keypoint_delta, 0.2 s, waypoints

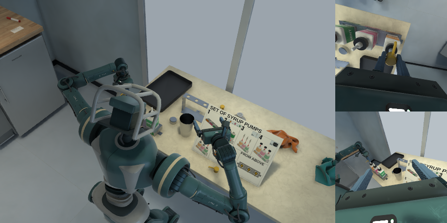R 191 976 834, -21 23 95, 98 3 21, 110. L -236 1216 1261, 1 100 1, -81 0 59, 28. Base. Camera 1420, 1 74 68, 100 -1 0

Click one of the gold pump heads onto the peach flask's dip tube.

L500506500507500495493500505 B500500500
